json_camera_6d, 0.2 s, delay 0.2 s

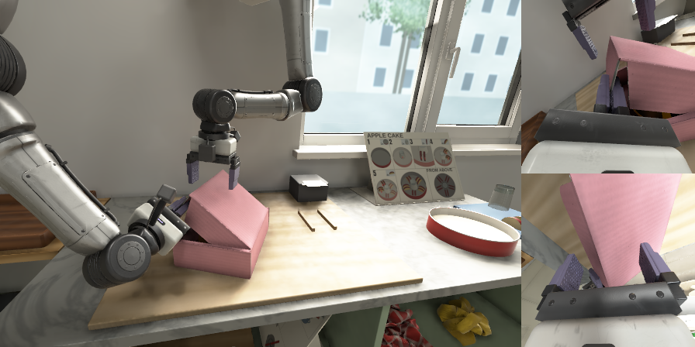R -115 15 582, -8 95 30, 98 13 -17, 90. L -175 74 532, 29 -38 88, 74 67 4, 3. Base. Camera 378, 3 -96 -29
{"right": {"position": [-0.115, 0.015, 0.582], "rotation": [0.204, -0.283, 0.937, 0.976, 0.134, -0.172], "gripper": 0.090}, "left": {"position": [-0.175, 0.074, 0.532], "rotation": [0.606, -0.638, -0.475, 0.739, 0.672, 0.040], "gripper": 0.003}, "base": [0.000, 0.000, 0.000]}

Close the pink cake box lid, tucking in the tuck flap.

{"right": {"position": [-0.116, 0.041, 0.589], "rotation": [0.204, -0.283, 0.937, 0.976, 0.134, -0.172], "gripper": 0.084}, "left": {"position": [-0.175, 0.073, 0.532], "rotation": [0.604, -0.642, -0.473, 0.742, 0.670, 0.038], "gripper": 0.003}, "base": [0.000, 0.000, 0.000]}
